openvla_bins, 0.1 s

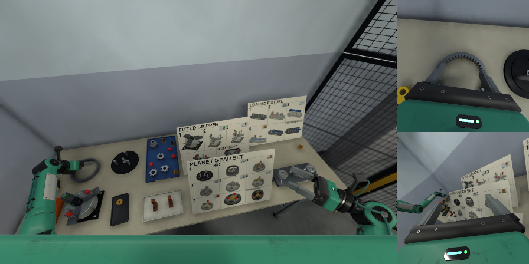R 342 162 529, -79 -39 48, 58 -23 78, 110. L -692 188 870, -3 11 99, 100 -3 3, 84. Base. Camera 832, 0 -67 -75

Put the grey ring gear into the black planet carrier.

128 128 128 128 128 128 255 128 132 125 125 129 129 195 128 128 128
